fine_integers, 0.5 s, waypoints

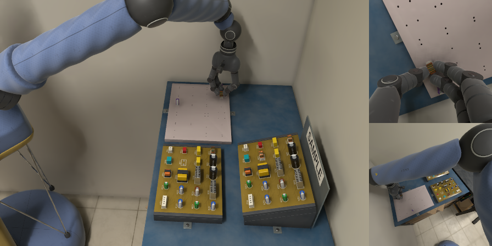R 784 -576 34, -3 3 -100, -24 97 3, 3, tips 0 -13 177, 15 14 179, -15 10 177. Base. Camera -195 -1270 928, 55 50 -67, 68 -73 0
78413,-57613,3367,3787,-30955,-456,255,0,-1323,17690,1517,1398,17889,-1517,965,17732,0,0,0

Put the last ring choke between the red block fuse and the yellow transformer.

78328,-57643,6444,3789,-30958,-449,46,0,-1148,17602,1517,1005,17768,-1517,1011,17725,-1,-1,3
